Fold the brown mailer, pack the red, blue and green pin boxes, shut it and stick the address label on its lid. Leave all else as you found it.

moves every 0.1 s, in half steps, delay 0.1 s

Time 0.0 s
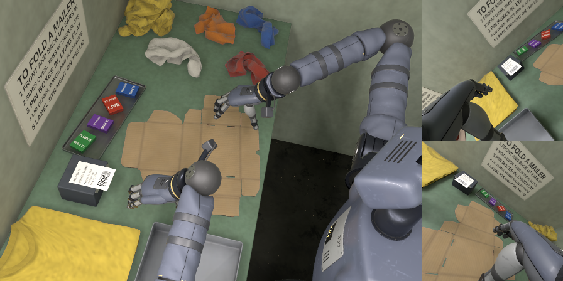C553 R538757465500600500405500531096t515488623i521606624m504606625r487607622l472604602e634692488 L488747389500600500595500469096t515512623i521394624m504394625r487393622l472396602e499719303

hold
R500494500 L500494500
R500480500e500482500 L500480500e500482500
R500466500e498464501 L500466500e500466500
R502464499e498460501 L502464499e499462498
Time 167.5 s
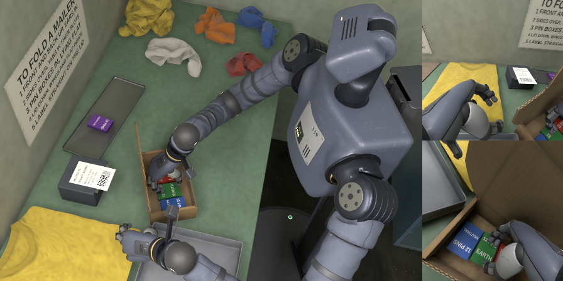C553 R491801433526596506406526477035t515522624i524572625m506572625r490540566l478539560e536781501 L473781389495574567600498509036t515478624i524428625m507428626r490460566l479460559e569768324

R507522502 L512504531508490494500
R507522502i500502501 L528504516503496498500
R508520504503500495500i501504501m501502501 L537502509t500501500
Rm501503501 L540504512
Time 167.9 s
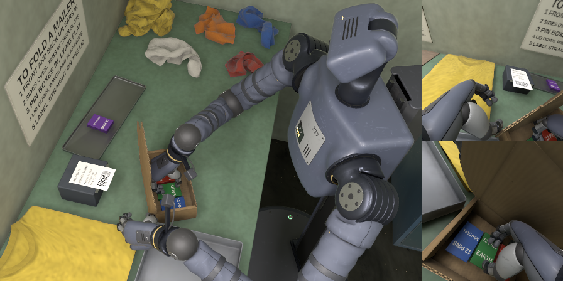C553 R491801433523597505406524477033t515522624i523569624m506570624r490540566l478539560e537781502 L474782396493570571598492517035t515477624i524428625m507428626r490460566l479460559e569772329

Ri501505502 L536506520
Ri500506502m500504501 L529504528500500500500t500504501
L521504537t500506501
Ri501507502m500504502 L511502543t500508502
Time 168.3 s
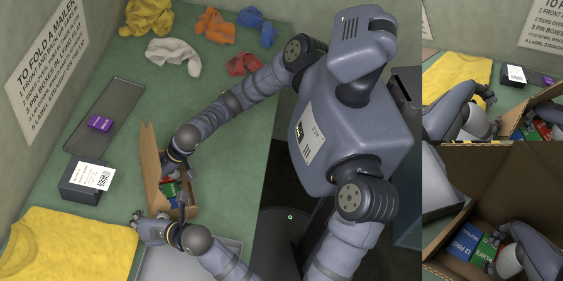C553 R491801433524597505406524477033t515521624i523569624m506571624r490540566l478539560e537781502 L482782400492570571598493518031t514474623i524428625m507428626r490460566l479460559e574774328

Ri501507502m500504502 L502500544t501505501i500502500m500502499e483508521
Ri501508502 L494498541t502499500i500501500m500503499
R507522502m500504502 L489496531t503490498i499503500m499505499r500500498l500500499
Ri502508502 L486498524t503481495i499507498m499509497r500500497l500500497
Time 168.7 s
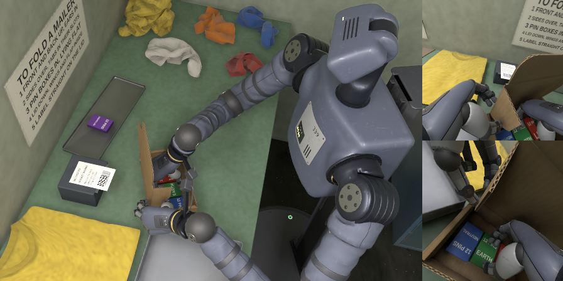C553 R491801433523597505406524477034t515521624i523570625m506572625r490540566l478539560e537781502 L483782408493570571598493518033t513477624i524429625m507429625r490460566l479460559e571776333

Ri502509502m501505502 L485498520t503480494i499509498m499509497r500500497
L487498515t503484495m500509497r500500497l501499498
Ri502510502 L490498513t502488497i499507499m500509498r500500497l501499498
L491498512t502490497i499507499m500509498l500499498
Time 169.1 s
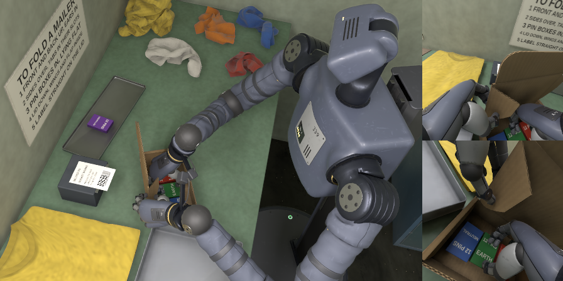C553 R491801433523597505406524477034t515521624i523570625m506572625r490540566l478539560e537781502 L481782412493570571598492518012t515462621i523436623m506436623r490460562l479460556e568777336

L492498509t502489497i500507499m500509498r500499498l500500498
Ri502511501 L493498508t502488496i500507498m500509497r500499498l500500498
L496498508t502487495i500507498m500509497
L496498508t503485494i499507498m500509497r500499498
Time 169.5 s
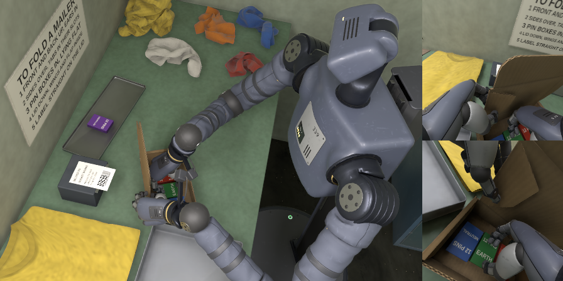C553 R491801433523597505406524477035t515521624i523570625m507572625r490540566l478539560e537781502 L479782413492570571598492518002t514459621i523442623m506442622r490459559l478459553e567777337

Ri502512502 Lt503483493i499507498m500510497
Rm500505502 Lt504481492i499508497m499511496r500499499l500499499
Lt504480491i499509497m499512495r500499499
Ri503513502 L496500511t504479490i499510496
Rm500505501 Lt504480491i499510497r500499499l500500499
L497500510t504483493i499508498m500509496
Ri503514501 L499500508t503487496i499505499m500507498r500499499
Lt502492498i500503499m500505499
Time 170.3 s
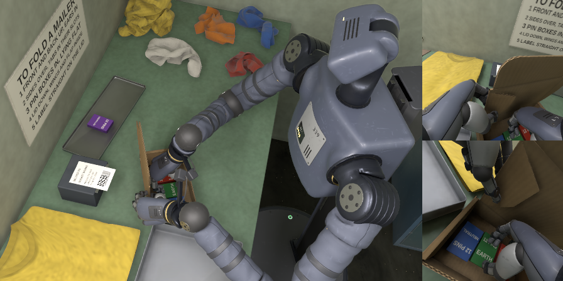C553 R491801433523597505406524477035t515522624i523571625m506573625r490540566l478539560e537781502 L479781413492570571598493518001t513459621i523443624m505443623r490457557l478458552e566777338

L499500506t501497499i500501499m500502499
L501500504t500500499i500500499m500501499r500501500
Ri503514502 L501500502t500501499i500499500m500499499
Rm500504502 L503500498t501500499m500500499
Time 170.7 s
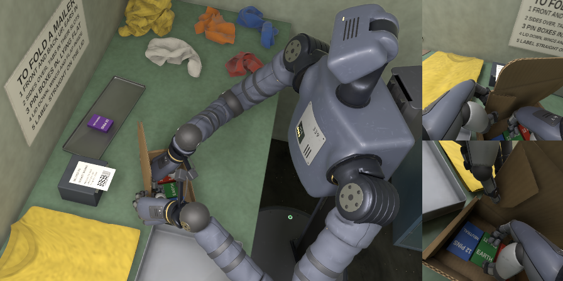C553 R491801433523597505406524477035t515522624i523571625m506573625r490540566l478539560e537781502 L480781413492570571598493518004t512461622i523442624m506441624r490457556l478459551e567777337

Ri503515502 L505500491t501500500i500499500m500499500
L505502486t501504500i500496500m500497500r500500501l500500501
Ri504515501m500503501 L505502481t502512501i500490500m500491500r500500503
L504504476t503511501m500494500r500501503l501502505
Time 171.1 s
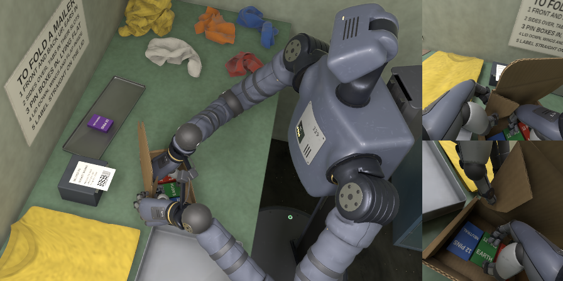C553 R491801433523597505406524477036t515521624i523571626m506573625r490540566l478539560e537781502 L481781412493570571598493517013t512464622i523438624m506437625r490458557l478459551e568777336

L501504472t503515501i500489500m501490500r500503504l501501504
L500502467t502508502i500497501m501496501r500502506l500501502
Ri503515501m500502501 L497502467t500503501l500500502
L494502469
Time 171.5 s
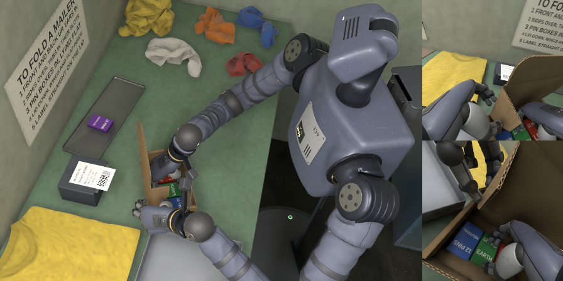C553 R491801433523597505406524477036t515521624i524571625m507573625r490540566l478539560e537781502 L483781406492570571598493518039t515480624i523426625m506427625r490460562l478460556e571775332

Ri503516501 L494502482m500501500r500500502
L495502494l500500502
Rm500501502
Ll501501502
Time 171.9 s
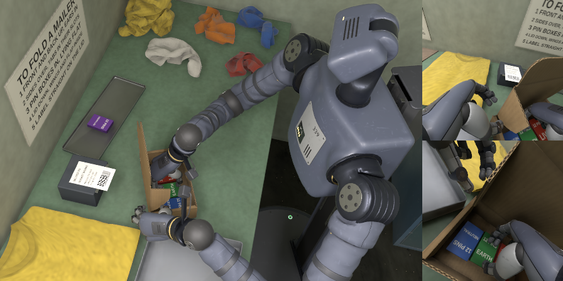C553 R491801433523597505406524477036t515521624i524572625m507573625r490540566l478539560e537781502 L482781402493570571598493517037t515479624i523428625m507427625r490460566l478460558e573774329

hold
hold
Rm499501501 L496504501
Ri503517501 L493504501
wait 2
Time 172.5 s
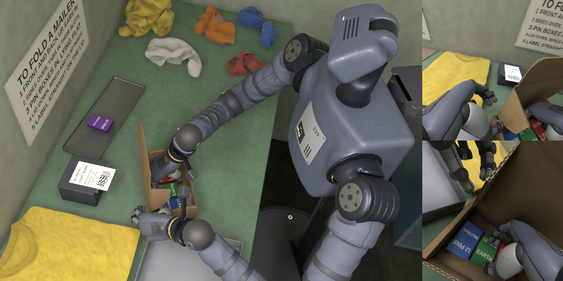C553 R491801433523597505406524477035t515521624i524572625m506572625r490540566l478539560e537781502 L482781402493570571598493517037t515479624i523428625m507428625r490460566l479461560e572774329

Rm500502501
hold
R502516503 L502502496497502500500
R502506503502498496500 L512502493493504501500
R504488505500494503500m501501501 L523500490490504503500
R509464508497490512500e497492525 L530498489487506503500
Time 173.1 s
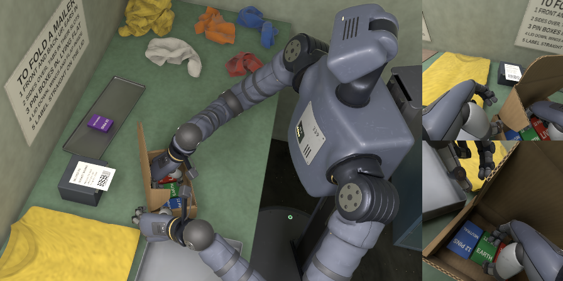C553 R492801434524597506406524476037t515521624i524575626m506573626r490540566l478539560e537781502 L483781401493572569598493516037t515479624i523428625m507428625r490460566l479461560e573773328

R519446511493484521500i500499500m500499499 L534496491485508504500
R525438513491482525500i498488500 L538496493485508504500
R523442523489482521500i497486499m500499499 L540498496484508502500
R512454541484482515500i498490499 L537500499484508502500
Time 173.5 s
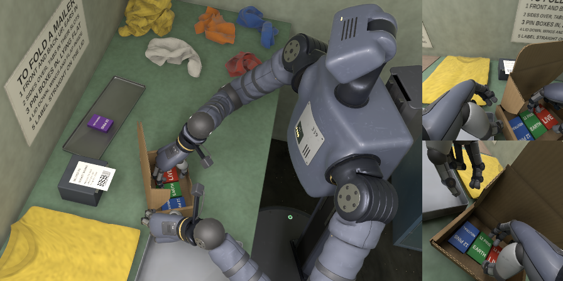C553 R495791436509600503407510466041t515521624i526582626m506573626r490540566l478539560e537780509 L490781399495578562599498512037t515479624i523428625m507428625r490460566l479461560e576771324

R497470561479482506500 L535500503485508504500
R483482579478482497500 L538500506485508504500
R474488589474482493500 L540500509484506502500
R468490592473484491500 L537502512484506502500
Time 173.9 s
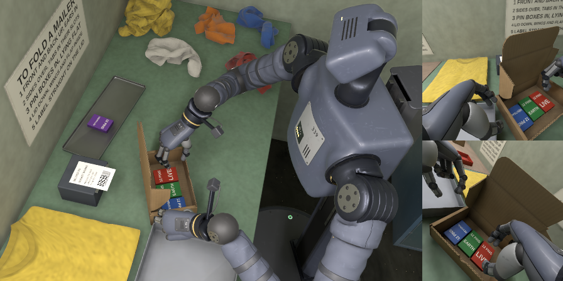C553 R494783450505599487413498451036t515521624i524573625m507573625r490540566l478539560e547773533 L500781399496586551600502506037t515479624i523428625m507428625r490460566l479461560e579770321

R461492589474484493500 L530502522483506501500
R455494586474484493500 L521502537480502500500
R447496582474484493500e520476532 L507504558476496496500
R442498578474484493500 L492506577473492491500
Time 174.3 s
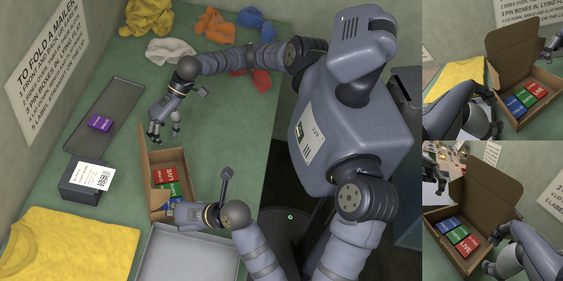C553 R486781466512595471418493443036t515521624i524573625m507573625r490540566l478539560e554766545 L506782403496591541600503503037t515479624i523428625m507428625r490460566l479461560e576771324

R435500563474490490500 L481508586470490491500
R426502542479502486500 L475508588467488490500e396496620
R421502516484512482500 L471512586469486489500e401476613
R420502492488520481500 L466516580471488489500e407456598
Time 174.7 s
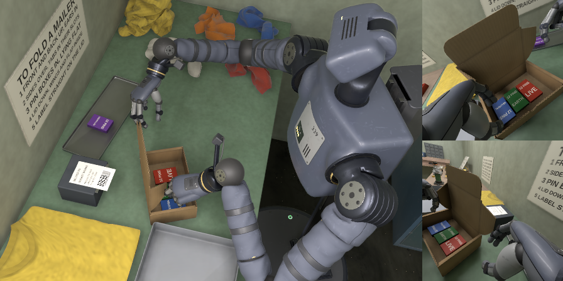C553 R472780480522587455421489440036t515521624i524573625m507573625r490540566l478539560e550765544 L502783420501598519599497510037t515479624i523428625m506428625r490460566l479461560e554774347

R425504470491524479500 L466526560477490487500e425448569
R437506453490526477500 L466536534487490480500e447452536
R457506439491526479500 L468546515499492476500e468464515
R481506431491526479500 L473548501504494476500e480476500
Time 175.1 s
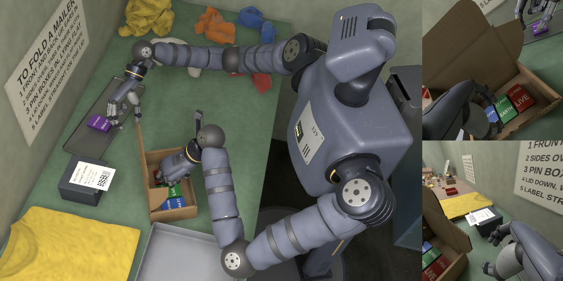C553 R456781474527578444411497454036t515521624i524573625m507573625r490540566l478539560e537765534 L495789433511599503597489520036t515479624i523428625m507428625r490460566l479461560e537764363

R500506439491522482500 L480544498505496481500e490488497
R509504457493516488500 L489536499504496489500
R511502476 L497528500502498496500
R507502492499504498500 L503526500
